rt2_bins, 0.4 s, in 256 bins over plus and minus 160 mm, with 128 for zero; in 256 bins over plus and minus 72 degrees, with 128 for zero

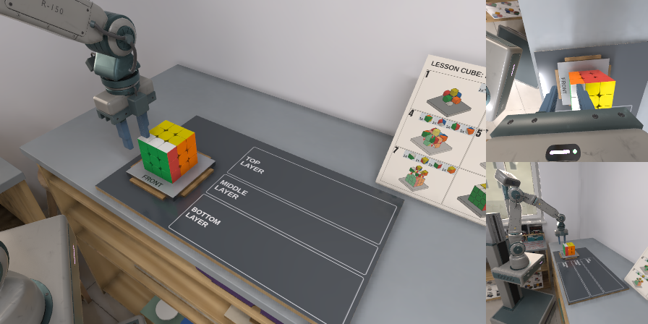R 356 235 907, 1 2 -100, 84 54 2, 37. Camera 325 -404 1351, 31 70 -65, 92 -40 1

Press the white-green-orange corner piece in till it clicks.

0 127 127 140 128 128 128 168
